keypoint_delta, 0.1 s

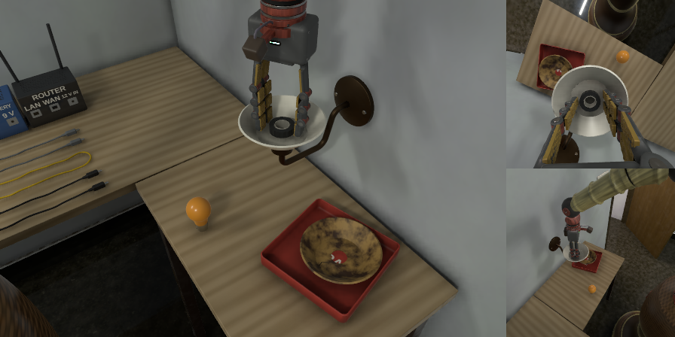R 29 412 560, -1 100 0, -88 -1 47, 53. Camera 662, -3 68 73, 100 5 0

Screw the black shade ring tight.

R500500500509500534492500466
